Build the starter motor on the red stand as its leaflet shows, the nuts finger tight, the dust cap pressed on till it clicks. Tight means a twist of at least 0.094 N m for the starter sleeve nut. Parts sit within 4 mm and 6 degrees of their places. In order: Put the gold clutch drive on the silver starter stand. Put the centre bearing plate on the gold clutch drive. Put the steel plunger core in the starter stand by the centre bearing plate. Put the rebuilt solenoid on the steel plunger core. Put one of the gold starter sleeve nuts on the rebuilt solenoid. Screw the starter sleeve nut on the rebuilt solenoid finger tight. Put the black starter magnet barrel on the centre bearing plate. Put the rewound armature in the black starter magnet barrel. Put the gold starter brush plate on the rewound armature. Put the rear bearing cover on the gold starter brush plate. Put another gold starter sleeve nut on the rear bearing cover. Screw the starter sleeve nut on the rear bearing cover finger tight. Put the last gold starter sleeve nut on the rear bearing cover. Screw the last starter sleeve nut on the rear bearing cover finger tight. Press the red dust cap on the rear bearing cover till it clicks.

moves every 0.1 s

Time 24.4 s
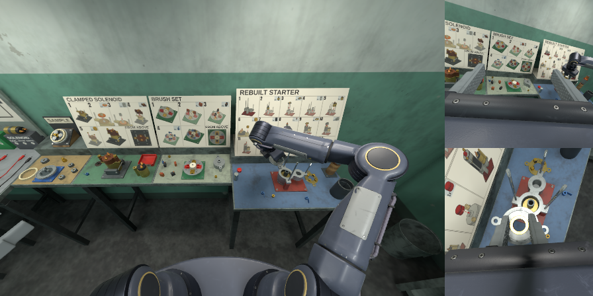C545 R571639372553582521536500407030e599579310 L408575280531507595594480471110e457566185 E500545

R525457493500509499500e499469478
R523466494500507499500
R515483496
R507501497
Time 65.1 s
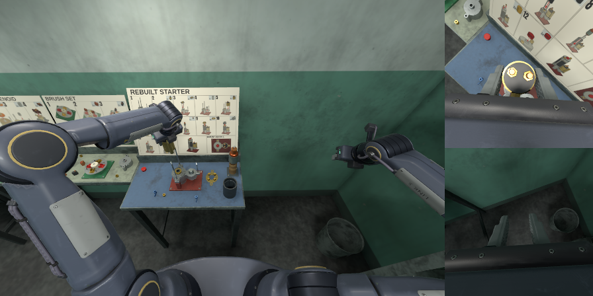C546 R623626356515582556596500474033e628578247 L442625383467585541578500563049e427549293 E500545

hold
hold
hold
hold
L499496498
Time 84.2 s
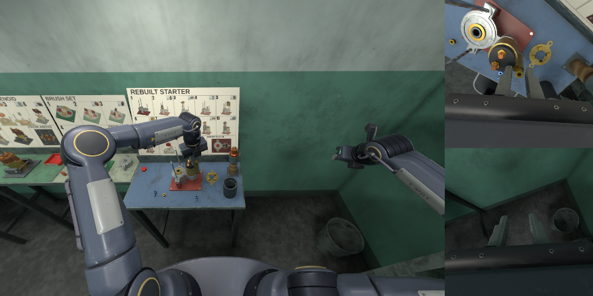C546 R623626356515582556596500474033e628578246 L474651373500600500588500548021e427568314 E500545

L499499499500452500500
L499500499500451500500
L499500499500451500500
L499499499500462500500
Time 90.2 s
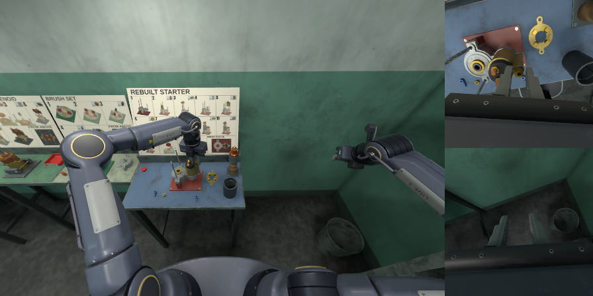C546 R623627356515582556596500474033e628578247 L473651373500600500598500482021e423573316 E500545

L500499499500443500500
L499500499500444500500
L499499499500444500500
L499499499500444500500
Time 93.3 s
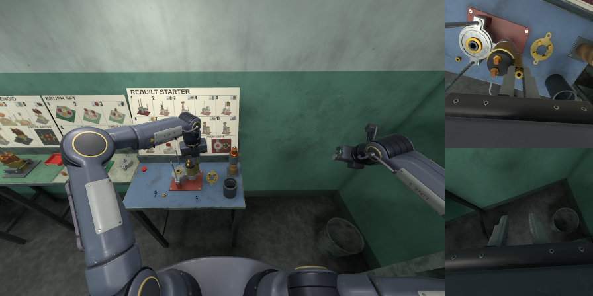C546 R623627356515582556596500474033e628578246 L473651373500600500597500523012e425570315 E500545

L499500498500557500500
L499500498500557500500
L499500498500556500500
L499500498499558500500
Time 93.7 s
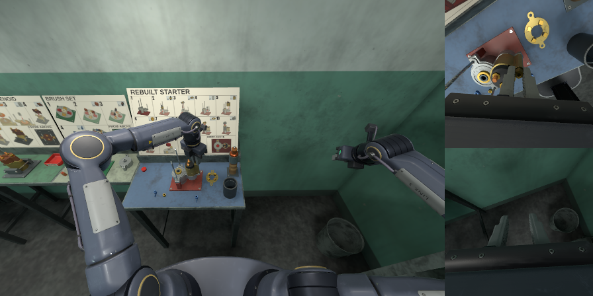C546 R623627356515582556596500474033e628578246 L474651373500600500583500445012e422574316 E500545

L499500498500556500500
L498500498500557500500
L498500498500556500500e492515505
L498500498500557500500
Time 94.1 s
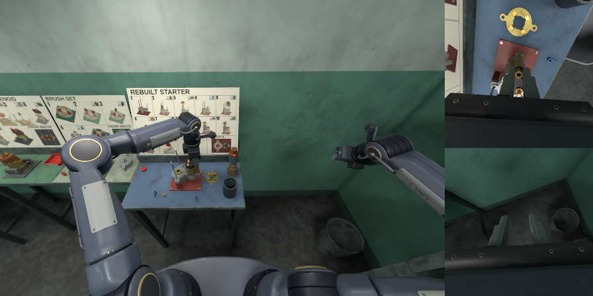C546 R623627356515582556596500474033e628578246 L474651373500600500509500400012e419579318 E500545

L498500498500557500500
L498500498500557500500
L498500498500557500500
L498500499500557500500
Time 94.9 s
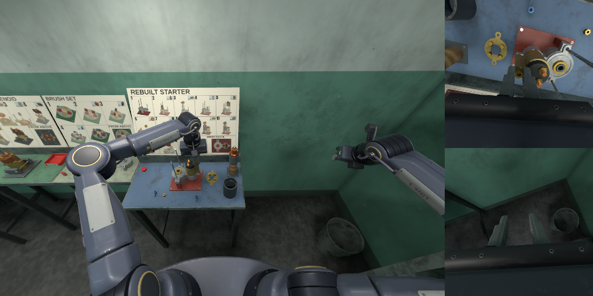C546 R623627356515582556596500474033e628578247 L474651373500600500400500495012e415587320 E500545

L499500499500534500509
L499500499500514500500
L499500499500502500500
hold
hold
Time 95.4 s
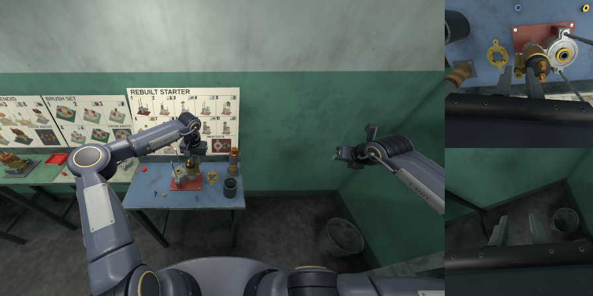C546 R623627356515582556596500474033e628578247 L473651373500600500401500516022e415589321 E500545

L499499499500496500500
L499499499500478500500
L499499499500457500500e502496499
L500499499500445500500
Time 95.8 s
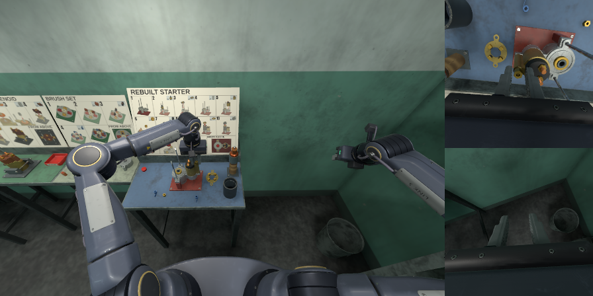C546 R623626356515582556596500474033e628578247 L473651373500600500401500487021e415587321 E500545

L500499499500443500500
L499499499500443500500
L499499499500444500500
L500499499500442500500
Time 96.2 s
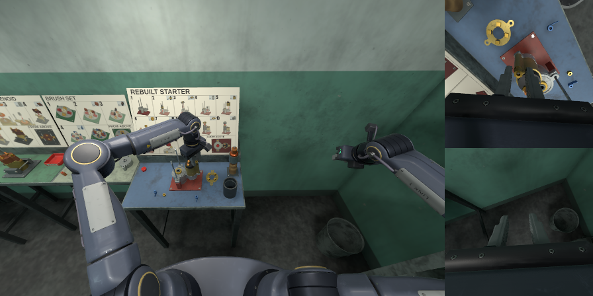C546 R623626356515582556596500474033e628578247 L473651373500600500441500419021e417583319 E500545

L500499499500443500500
L499499499501443500500
L499500499500444500500
L499499499500443500500
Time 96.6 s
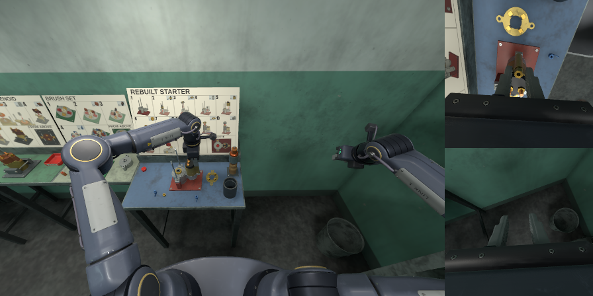C546 R623626356515582556596500474033e628578247 L474651373500600500517500402021e419578318 E500545

L499499499500443500500e504493498
L499499499501444500500
L499500499500443500500
L499499499500444500500
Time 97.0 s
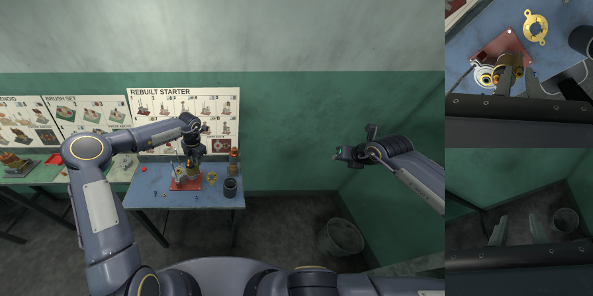C546 R623626356515582556596500474033e628578247 L473651373500600500577500437021e421575317 E500545

L500499499500444500500
L499499498500444500500
L499500499500443500500
L499499499500443500500
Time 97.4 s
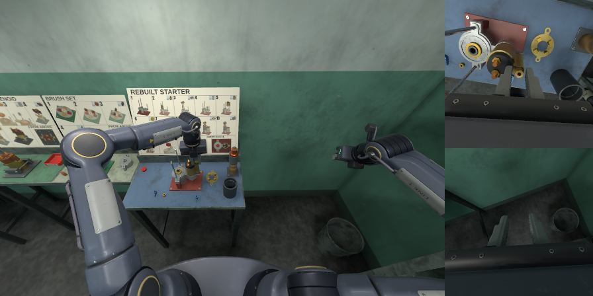C546 R623626356515582556596500474033e628578247 L473651373500600500598500520021e425570315 E500545

L499499500500442500500
L499499499500444500500
L499499499500443500500
L499499498500443500500
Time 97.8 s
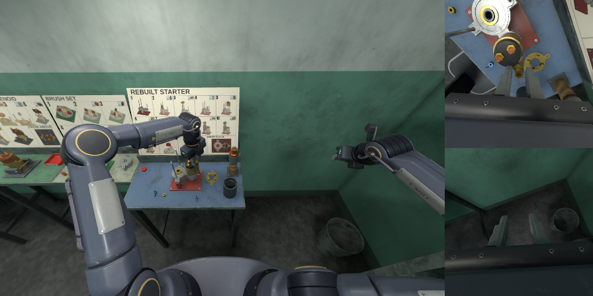C546 R623626356515582556596500474033e628578247 L473651373500600500552500585021e429566314 E500545

L499500499500443500500
L500500499500444500500
L499499500500448500500
L499499499500465500500
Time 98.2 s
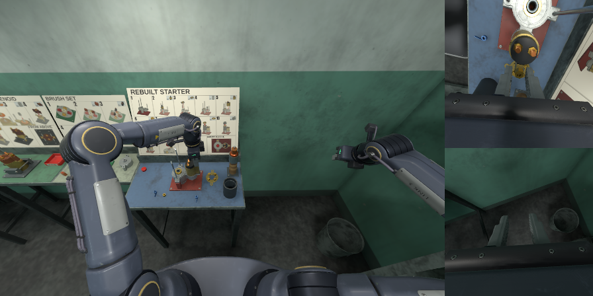C546 R623626356515582556596500474033e628578247 L474651373500600500485500599021e433563312 E500545

L499499499
L499499499500498500500
L499499499500500500479
hold
hold
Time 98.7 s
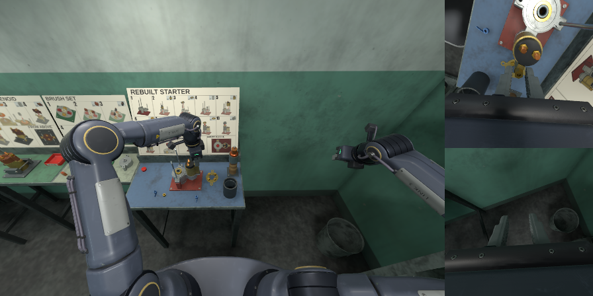C546 R623626356515582556596500474033e628578247 L473651373500600500464500593021e434562312 E500545

hold
hold
hold
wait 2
L500500499500522500500
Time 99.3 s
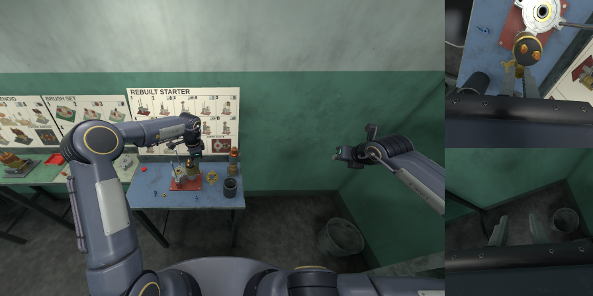C546 R623626356515582556596500474033e628578247 L473651373500600500465500594012e434562312 E500545

L500500499500545500500
L500500499500556500500
L500500498500557500500
L499500498500558500500
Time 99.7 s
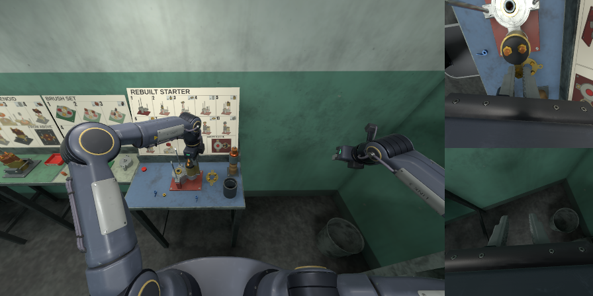C546 R623626356515582556596500474033e628578247 L473651373500600500534500594012e430565313 E500545

L499500498500556499500
L499500498500557500500
L499500498500557500500
L499500498499556500500
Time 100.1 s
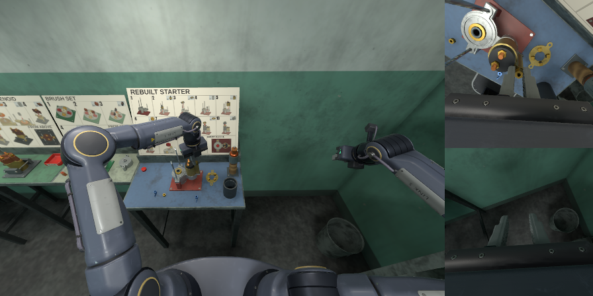C546 R623626356515582556596500474033e628578246 L473651373500600501591500541012e426569315 E500545

L499500498499556500500
L499500498500557500500
L499500498500557500500
L499500498500556500500
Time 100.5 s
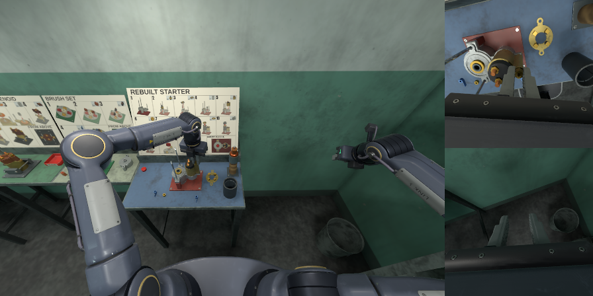C546 R623626356515582556596500474033e628578246 L474651373500600500593500463012e423573316 E500545

L499500498499557500500
L499500498499558500500
L498500498500558500500
L498500498500557500500
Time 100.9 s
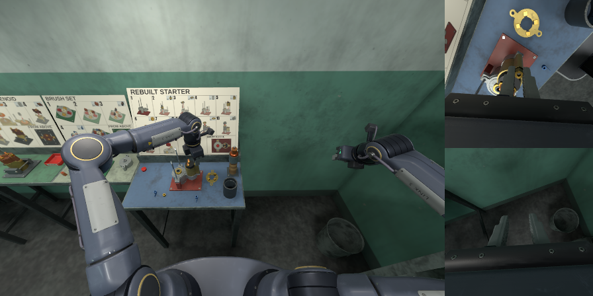C546 R623626356515582556596500474033e628578246 L474651373500600500546500411012e420577318 E500545

L498500498500556500500
L498500498499556500500
L498500498499557500500e494515505
L498500498500557500500
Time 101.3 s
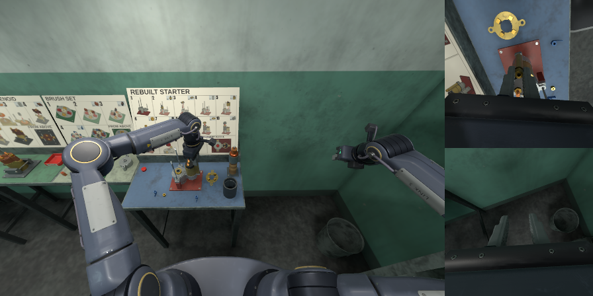C546 R623626356515582556596500474033e628578246 L474651373500600500459500409012e417582319 E500545

L498500499500556500500
L498500499500557500500
L498500499500557500500
L499500499500557500500
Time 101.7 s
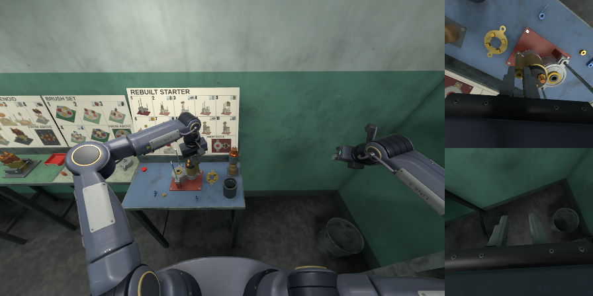C546 R623627356515582556596500474033e628578246 L473651373500600500406500467012e415587320 E500545

L499500499500553500510
L499500499500535500509
L499500499500514500500
hold
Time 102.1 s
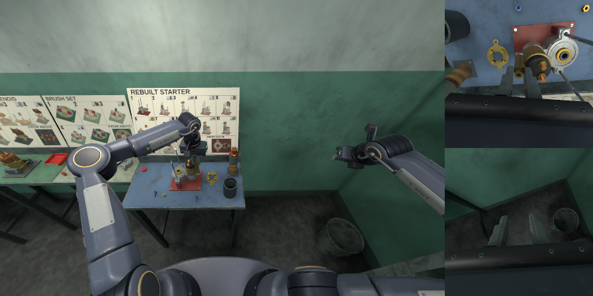C546 R623627356515582556596500474033e628578247 L474652373500600500401500517021e415589321 E500545

L499499499500496500500
L499499499500477500500
L499499499500457500500e502496499
L500499499500446500500
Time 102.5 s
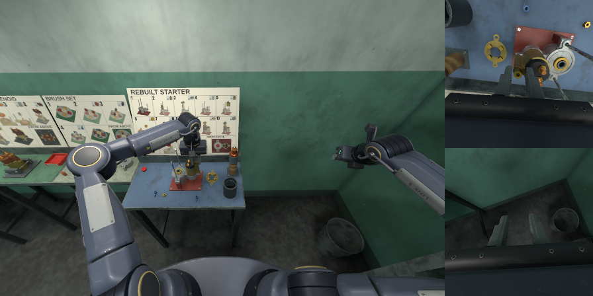C546 R623626356515582556596500474033e628578247 L473652373500600500401500486021e415588321 E500545

L500499499500444500500
L500499499500444500500
L499499499500443500500
L499499499500443500500
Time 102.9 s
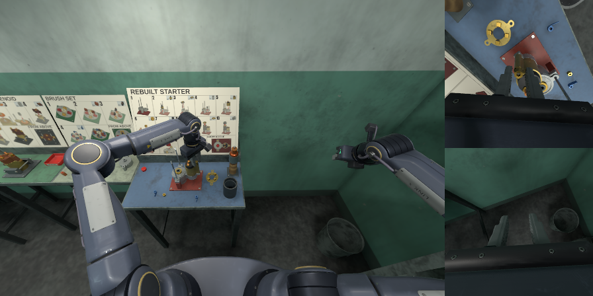C546 R623626356515582556596500474033e628578247 L473651373500600500441500419021e417583320 E500545

L499499499500444500500
L499499499500442500500
L499500499500443500500
L500499499501444500500
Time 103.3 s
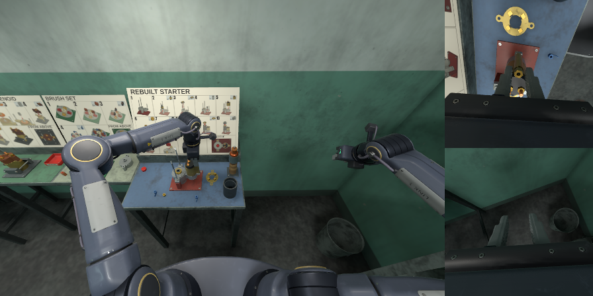C546 R623626356515582556596500474033e628578247 L473651373500600499508499400021e419579318 E500545

L499499499500444500500e504492498
L499499499500443500500
L499500499500444500500
L500499499500443500500
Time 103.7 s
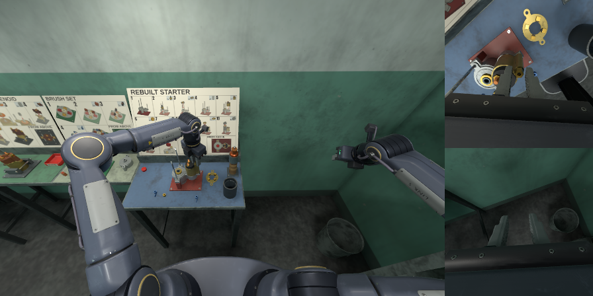C546 R623627356515582556596500474033e628578247 L473652373500600500583500444021e421575317 E500545

L500499499500443500500
L499499499500442500500
L499499499500444500500
L499499499500443500500
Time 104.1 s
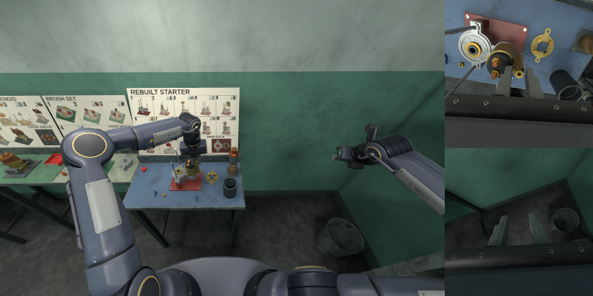C546 R623627356515582556596500474033e628578247 L473652373501600500598500522021e425571315 E500545

L499499499500444501500
L499500499500444501500
L500500499500443500500
L499499499500443500500
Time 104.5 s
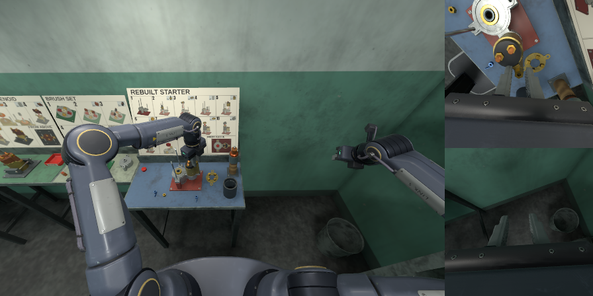C546 R623627356515582556596500474033e628578247 L474652373500600500552500585021e429566314 E500545

L499499499500444500500
L499499499500444500500
L499499499500447500500
L499499499500466500500
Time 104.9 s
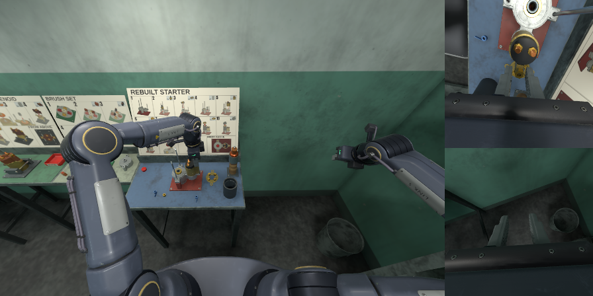C546 R623627356515582556596500474033e628578247 L473652373500600500484500599021e433563312 E500545

L499499499500487500500
hold
L499499499500500500479
hold
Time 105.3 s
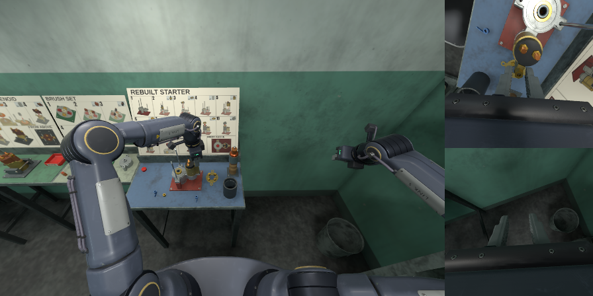C546 R623627356515582556596500474033e628578247 L473652373500600500465500594021e434562312 E500545

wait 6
L500500498
hold
hold
L500500498500523500500
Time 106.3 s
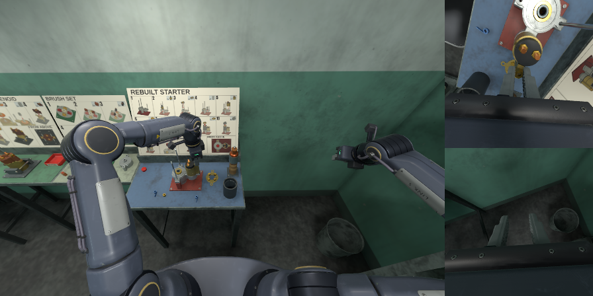C546 R623627356515582556596500474033e628578246 L473651373500600500465500594012e434562312 E500545

L500500498500545500500
L500500498500556500500
L500500498500556499500
L500500497500557499500
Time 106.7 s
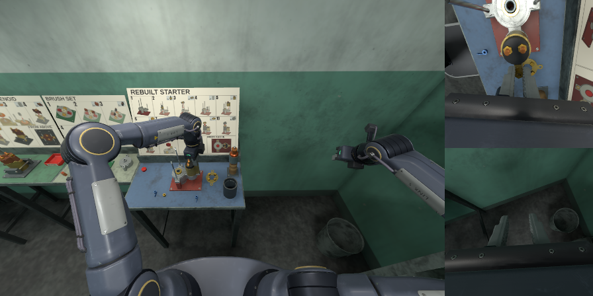C546 R623627356515582556596500474033e628578246 L473651373500600500532500595012e430565313 E500545

L500500497500559499500
L500500497500558500500
L500500497500557500500
L500500497500558500500
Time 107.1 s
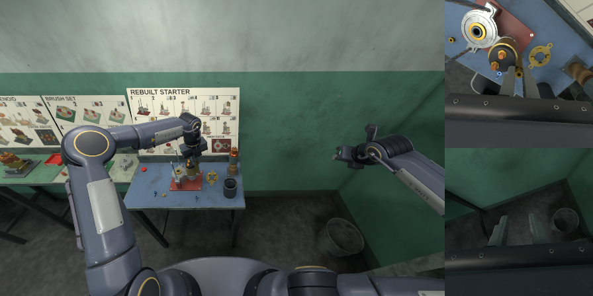C546 R623627356515582556596500474033e628578246 L473652373500600501586500551012e426569315 E500545

L500500497499558500500
L499500497499557500500
L499500497499557500500e489516505
L499500497499557499500
